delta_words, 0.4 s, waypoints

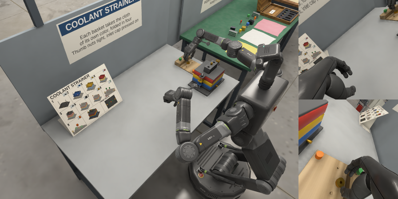R 336 1128 1450, -2 100 3, -82 0 -57, 34, tips 15 22 124, 24 71 125, 6 71 125, -10 40 66, -22 39 59. L 147 1026 876, 7 100 6, 60 0 -80, 28, tips 15 -25 124, 24 -68 125, 6 -69 125, -10 -40 66, -22 -39 59. Base. Camera 1188, 0 75 66, 100 0 0

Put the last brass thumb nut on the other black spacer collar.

R left 1 down 38 near 1t500500500i500500500m500500500r500500500l500500500 L right 0 open 1t500500500i500501500m500501500r500500500l501500499 B500500500
